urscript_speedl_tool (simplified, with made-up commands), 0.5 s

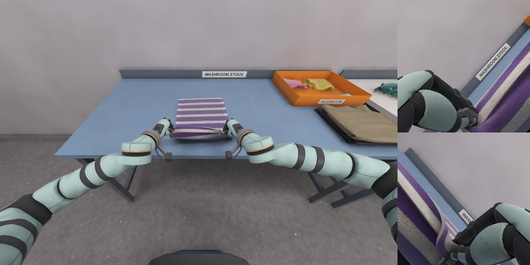R 116 403 392, -14 84 52, -22 -54 81, 0, tips 12 33 105, 18 43 106, 2 42 105. L -114 392 388, 16 80 58, -20 60 -78, 0, tips 13 -36 105, 19 -41 105, 3 -40 106. Base. Head 0 34. Camera 1295, 0 73 69, 100 0 0

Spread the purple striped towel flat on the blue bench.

right: speedl(in_tool([0.013, -0.073, 0.014, 0.10, 0.00, -0.01]), a=5)
right: rq_move(255)
right: set_thumb([0.000, 0.000, 0.000])
right: set_index([0.000, 0.000, 0.000])
right: set_middle([0.000, 0.000, 0.000])
left: speedl(in_tool([0.017, 0.085, 0.010, -0.03, -0.01, -0.01]), a=5)
left: rq_move(255)
left: set_thumb([0.000, 0.000, 0.000])
left: set_index([0.000, 0.000, 0.000])
left: set_middle([0.000, 0.000, 0.000])
set_base([0.000, 0.000, 0.000])
set_head([0.00, 0.00])
